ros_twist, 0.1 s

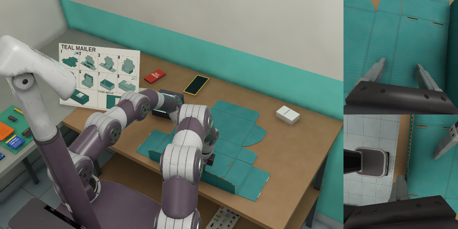R 444 13 72, -5 21 -98, 96 29 1, 0. L 591 101 20, 1 -47 -88, -100 -2 0, 80. Base. Camera -350 -567 1311, 56 47 -69, 56 -82 -11

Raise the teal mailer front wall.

right_twist: {linear: {x: 0.100, y: -0.001, z: -0.022}, angular: {x: 0.41, y: 0.11, z: -0.53}}
right_gripper: {position: 0.000}
left_twist: {linear: {x: 0.000, y: 0.000, z: 0.000}, angular: {x: 0.00, y: 0.00, z: 0.00}}
left_gripper: {position: 0.081}
cmd_vel: {linear: {x: 0.000, y: 0.000}, angular: {z: 0.00}}
